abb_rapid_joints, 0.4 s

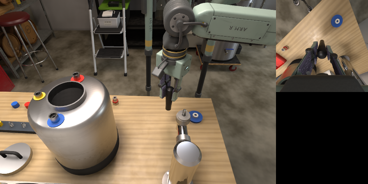R joints 3 102 76 116 73 98 -52, 417 -372 148, 0 1 -100, 93 36 1, 25. Torso joints 618. Base. Camera 744 -640 553, -66 31 -69, 46 89 -4
MoveAbsJ [3.0,101.9,75.9,116.1,73.1,97.5,-52.5], vmax, fine, tool0;
g_MoveTo 25.1;
Set_torso [618.1];
Set_base [0.0,0.0,0.0];

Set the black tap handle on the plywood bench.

MoveAbsJ [2.7,95.3,81.3,119.4,81.2,94.8,-24.9], vmax, fine, tool0;
g_MoveTo 16.6;
Set_base [-0.1,0.0,0.0];
